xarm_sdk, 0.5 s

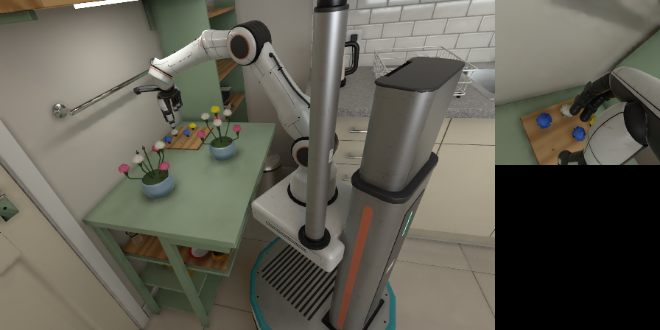R 777 138 146, 1 0 -100, 94 -34 1, 62, tips 21 25 177, 34 108 178, 9 108 178, -14 57 94, -31 56 84. Base. Camera -313 560 633, 64 -50 -58, -67 -74 -11
arm.set_servo_cartesian([776.8, 137.8, 146.3, 179.3, -0.1, 70.3])
arm.set_gripper_position(388)
arm.move_thumb(20.9, 24.6, 176.6)
arm.move_index(34.2, 107.9, 178.3)
arm.move_middle(9.1, 108.3, 177.5)
arm.move_ring(-13.7, 56.7, 94.0)
arm.move_little(-30.5, 55.7, 84.1)
base.move(0.0, 0.0, 0.0)

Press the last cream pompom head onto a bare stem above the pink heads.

arm.set_servo_cartesian([856.2, 101.4, 93.9, 178.7, 0.0, 68.1])
arm.set_gripper_position(385)
arm.move_thumb(21.0, 24.7, 176.6)
arm.move_middle(9.0, 107.5, 177.5)
arm.move_ring(-13.8, 56.6, 94.0)
arm.move_little(-30.3, 55.7, 84.2)
